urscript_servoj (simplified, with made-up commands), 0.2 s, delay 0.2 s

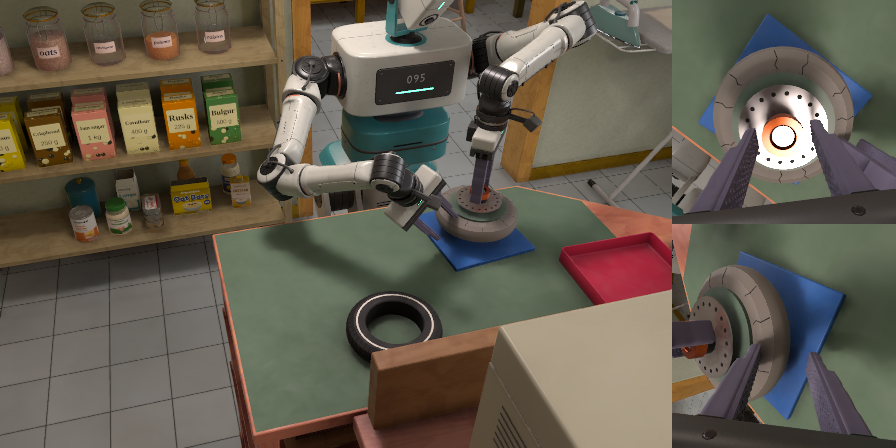R joints 67 29 -47 83 -79 96 33, 482 -57 78, -19 62 -76, 23 -72 -65, 51. L joints 127 14 -113 87 -54 81 112, 450 41 129, 0 0 -100, 75 -66 0, 58. Torso joints 283. Base. Camera 1494 -623 965, -75 24 -62, 29 96 1
right: servoj([1.1678, 0.5096, -0.8264, 1.4485, -1.3835, 1.6767, 0.5801])
right: rq_move(154)
left: servoj([2.2093, 0.2442, -1.9782, 1.5231, -0.9357, 1.4135, 1.9489])
left: rq_move(140)
set_torso([0.283])
set_base([0.000, 0.000, 0.0000])

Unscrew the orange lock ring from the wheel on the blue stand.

right: servoj([1.1670, 0.5090, -0.8300, 1.4500, -1.3885, 1.6767, 0.5810])
right: rq_move(155)
left: servoj([2.1077, 0.2822, -1.8399, 1.5283, -1.0543, 1.5005, 1.1313])
